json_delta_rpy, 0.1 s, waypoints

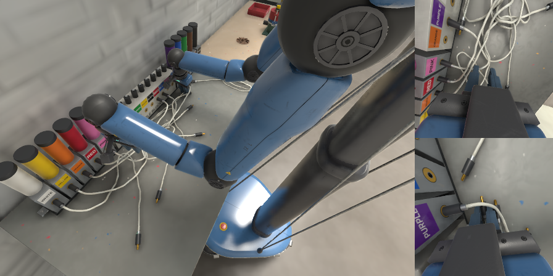R 548 -200 858, 5 -29 -96, -100 6 -7, 14. L 467 241 957, 5 -20 -98, -98 -21 -1, 24. Base. Camera 99 460 1507, 25 -55 -80, -88 -47 5

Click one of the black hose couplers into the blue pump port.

{"right": {"position": {"x": -0.5, "y": 2.5, "z": 0.9}, "rotation": {"roll": 0.1, "pitch": -0.5, "yaw": 0.0}, "grip": 0.00}, "left": {"position": {"x": -1.5, "y": -4.1, "z": -0.1}, "rotation": {"roll": 0.0, "pitch": 0.0, "yaw": -1.0}}, "base": {"forward": 0.1, "left": 0.1, "turn_left": 0.0}}
